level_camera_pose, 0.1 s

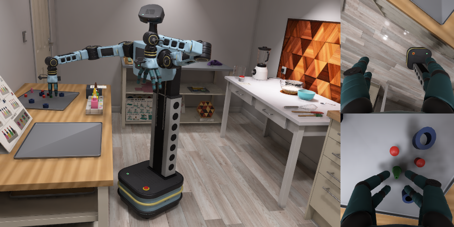R -773 609 1973, 0 100 0, -28 0 96, 29, tips 18 -22 132, 19 23 132, -19 23 131, -19 -23 131. L -81 359 1436, 0 100 0, -66 0 76, 112, tips 19 66 131, 19 -66 131, -19 -66 131, -19 66 131. Base. Camera 1482, 2 33 94, 100 -7 0
R307652743500600500472500596029t500500500i500500500m500500500r500500500 L480590609500600500434500576112t500500500i500500500m500500500r500500500 B500500500

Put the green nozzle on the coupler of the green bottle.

R307656743500600500472500596017t500502499i500496499m500498499r500503499
